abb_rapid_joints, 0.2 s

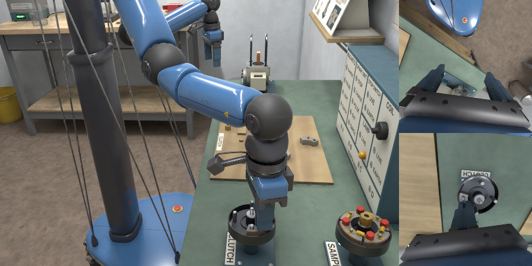R joints 45 31 64 0 -95 -61, 458 -598 114, 0 0 -100, -28 96 0, 4. L joints 21 -25 136 0 -112 5, 259 284 154, 0 0 -100, -44 90 0, 94. Torso joints 776. Base. Camera 438 -1113 593, -15 86 -48, 99 15 -5
T_ROB_R: MoveAbsJ [45.4,31.1,63.7,0.1,-94.8,-61.4], vmax, fine, tool0;
T_ROB_R: g_MoveTo 3.6;
T_ROB_L: MoveAbsJ [20.8,-24.7,136.4,-0.2,-111.5,5.4], vmax, fine, tool0;
T_ROB_L: g_MoveTo 94.0;
Set_torso [775.7];
Set_base [0.0,0.0,0.0];

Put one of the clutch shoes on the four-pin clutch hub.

T_ROB_R: MoveAbsJ [45.4,31.0,63.6,0.1,-94.7,-61.5], vmax, fine, tool0;
T_ROB_R: g_MoveTo 18.6;
T_ROB_L: MoveAbsJ [20.7,-24.7,136.4,-0.2,-111.6,5.5], vmax, fine, tool0;
Set_base [-0.1,0.1,0.0];
